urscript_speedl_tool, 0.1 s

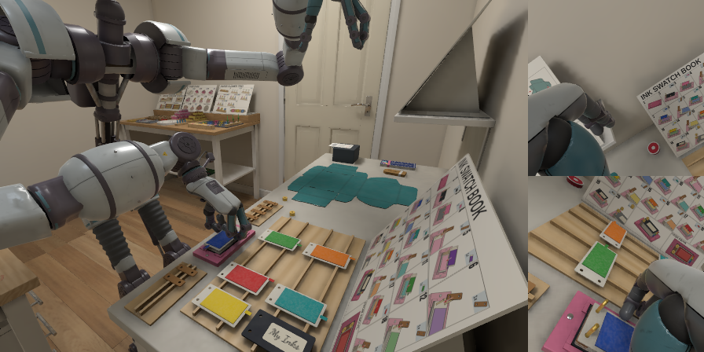R -109 389 573, 0 100 -1, 83 -1 -56, 27, tips 23 26 133, 24 91 136, 9 54 85. L 168 -84 717, 0 100 0, -84 0 54, 119, tips 22 14 152, 30 -130 154, 6 -130 154. Base. Camera 412, -1 36 93, 100 2 0

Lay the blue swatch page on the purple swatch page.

speedl(in_tool([0.000, 0.000, 0.000, 0.00, 0.00, 0.00]), a=5) # right
rq_move(196) # right
set_thumb([-0.004, -0.012, 0.001]) # right
set_index([0.000, 0.000, 0.000]) # right
set_middle([0.000, 0.000, 0.000]) # right
speedl(in_tool([0.000, 0.000, 0.000, 0.00, 0.00, 0.00]), a=5) # left
rq_move(0) # left
set_thumb([0.000, 0.000, 0.000]) # left
set_index([0.000, 0.000, 0.000]) # left
set_middle([0.000, 0.000, 0.000]) # left
set_base([0.000, 0.000, 0.00])
